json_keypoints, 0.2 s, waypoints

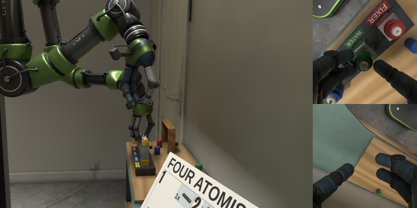R 421 -340 1139, 0 0 -100, -57 82 0, 28, tips 0 -23 145, 12 22 146, -12 22 147. L 471 24 934, 0 0 -100, 78 62 0, 23, tips 0 20 144, 12 -23 147, -12 -18 146. Base. Camera 346 -1087 1251, 16 97 -16, 99 -15 3
{"right": {"points": [420.8, -339.7, 1258.8, 434.6, -359.7, 1138.8, 407.1, -319.9, 1138.8], "thumb": [0.0, -23.3, 145.0], "index": [11.5, 22.1, 146.4], "middle": [-11.5, 22.3, 146.8]}, "left": {"points": [471.3, 23.4, 1054.4, 488.3, 37.0, 934.5, 454.4, 10.2, 934.4], "thumb": [0.0, 19.8, 143.6], "index": [11.5, -23.0, 146.8], "middle": [-11.5, -18.0, 145.7]}, "base": [0.0, 0.0, 0.000]}

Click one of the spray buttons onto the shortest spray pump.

{"right": {"points": [420.9, -339.6, 1258.7, 434.5, -359.6, 1138.8, 407.1, -319.9, 1138.7], "thumb": [0.0, -22.9, 145.0], "index": [11.5, 22.0, 146.4], "middle": [-11.5, 21.8, 146.8]}, "left": {"points": [475.6, 33.4, 1091.8, 491.3, 47.5, 971.6, 458.1, 17.3, 972.1], "thumb": [0.0, 20.8, 144.6], "index": [11.5, -23.4, 146.5], "middle": [-11.5, -20.0, 145.7]}, "base": [-0.1, 0.0, 0.000]}
